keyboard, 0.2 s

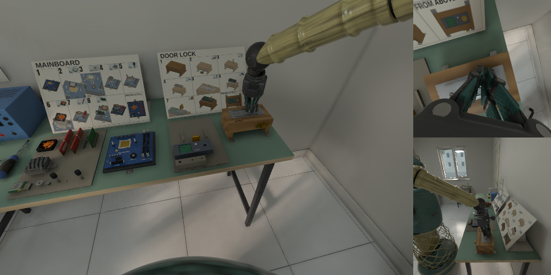R 191 432 671, 9 97 24, 94 0 -35, 8. Camera 1342, 0 68 73, 100 0 0

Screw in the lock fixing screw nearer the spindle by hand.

> z15
